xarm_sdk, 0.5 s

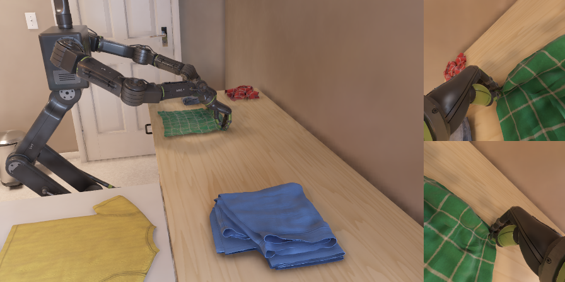R 671 -248 796, 3 1 -100, 100 3 3, 0, tips 15 39 125, 21 51 126, 3 49 126, -12 47 122, -28 49 109. L 667 25 796, 1 1 -100, -100 -2 -1, 0, tips 17 -40 124, 23 -53 126, 3 -48 125, -13 -46 122, -28 -49 109. Base. Camera 315 -1762 1423, 18 89 -41, 98 -20 -2
right.set_servo_cartesian([671.2, -247.8, 796.4, 178.3, -0.2, 91.8])
right.set_gripper_position(0)
right.move_thumb(14.6, 39.1, 124.6)
right.move_index(21.4, 51.0, 125.8)
right.move_middle(3.3, 49.3, 126.0)
right.move_ring(-12.2, 47.2, 121.8)
right.move_little(-27.9, 49.1, 109.4)
left.set_servo_cartesian([666.6, 24.6, 795.9, -179.2, 0.7, -89.0])
left.set_gripper_position(0)
left.move_thumb(16.8, -40.1, 124.1)
left.move_index(22.6, -52.7, 126.4)
left.move_middle(3.0, -47.6, 125.3)
left.move_ring(-12.6, -46.5, 121.9)
left.move_little(-27.8, -49.4, 109.4)
base.move(0.0, 0.0, 0.0)

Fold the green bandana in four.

right.set_servo_cartesian([650.3, -250.5, 833.6, 173.3, -0.2, 91.1])
right.set_gripper_position(1)
right.move_thumb(19.6, 76.8, 104.6)
right.move_index(18.5, 27.6, 113.8)
right.move_middle(5.1, 37.2, 119.6)
right.move_ring(-12.2, 47.7, 121.7)
right.move_little(-27.8, 49.1, 109.4)
left.set_servo_cartesian([648.0, 25.5, 832.8, -173.4, 0.8, -89.2])
left.move_thumb(20.3, -75.3, 105.2)
left.move_index(18.5, -30.6, 116.0)
left.move_middle(5.5, -37.4, 119.7)
left.move_little(-27.7, -49.4, 109.4)
base.move(0.1, 0.0, 0.0)
